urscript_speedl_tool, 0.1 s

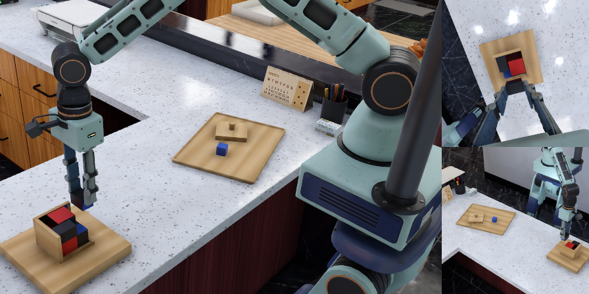R -248 641 856, 0 100 0, -76 0 65, 41. Base. Camera 793, 4 52 86, 100 -7 0

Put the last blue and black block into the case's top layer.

speedl(in_tool([0.002, -0.001, 0.064, 0.00, 0.00, 0.00]), a=5)
rq_move(196)
set_base([0.000, 0.000, 0.00])
